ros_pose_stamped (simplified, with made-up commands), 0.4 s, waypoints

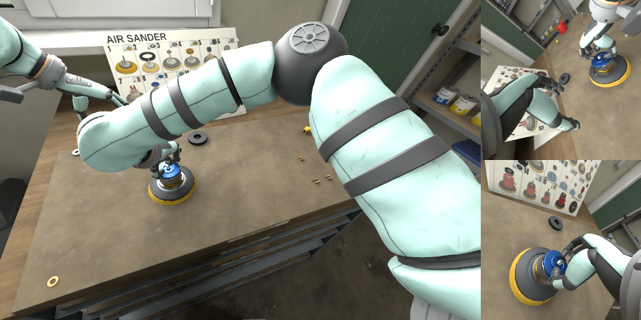R 535 -6 87, 2 3 -100, 65 -76 0, 14, tips 14 21 90, 14 58 92, 5 38 54. L 649 102 166, 0 0 -100, -17 99 0, 62, tips 12 -2 105, 20 -76 105, 5 -77 106. Base. Head -21 36. Camera 195 -31 477, 60 -29 -74, -35 -93 8
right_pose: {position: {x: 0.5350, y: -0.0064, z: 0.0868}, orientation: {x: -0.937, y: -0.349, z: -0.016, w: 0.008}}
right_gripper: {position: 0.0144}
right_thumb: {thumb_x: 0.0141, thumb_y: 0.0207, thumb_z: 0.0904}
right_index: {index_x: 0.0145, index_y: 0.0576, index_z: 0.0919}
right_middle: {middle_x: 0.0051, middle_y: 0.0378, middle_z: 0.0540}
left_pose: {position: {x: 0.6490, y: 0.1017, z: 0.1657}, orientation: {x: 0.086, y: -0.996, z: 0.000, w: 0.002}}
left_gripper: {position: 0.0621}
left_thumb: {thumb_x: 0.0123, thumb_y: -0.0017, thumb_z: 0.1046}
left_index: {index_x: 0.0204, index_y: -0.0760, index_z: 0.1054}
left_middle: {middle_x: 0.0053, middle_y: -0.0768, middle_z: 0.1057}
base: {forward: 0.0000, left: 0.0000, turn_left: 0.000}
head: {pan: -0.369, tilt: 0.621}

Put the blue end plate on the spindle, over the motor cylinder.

right_pose: {position: {x: 0.5349, y: -0.0064, z: 0.0861}, orientation: {x: -0.937, y: -0.349, z: -0.016, w: 0.008}}
right_gripper: {position: 0.0198}
right_thumb: {thumb_x: 0.0140, thumb_y: 0.0168, thumb_z: 0.0904}
right_index: {index_x: 0.0144, index_y: 0.0612, index_z: 0.0919}
right_middle: {middle_x: 0.0051, middle_y: 0.0368, middle_z: 0.0570}
left_pose: {position: {x: 0.6493, y: 0.1017, z: 0.1656}, orientation: {x: 0.086, y: -0.996, z: 0.000, w: 0.002}}
left_gripper: {position: 0.0623}
left_index: {index_x: 0.0204, index_y: -0.0762, index_z: 0.1053}
left_middle: {middle_x: 0.0053, middle_y: -0.0770, middle_z: 0.1057}
base: {forward: 0.0000, left: 0.0001, turn_left: 0.000}
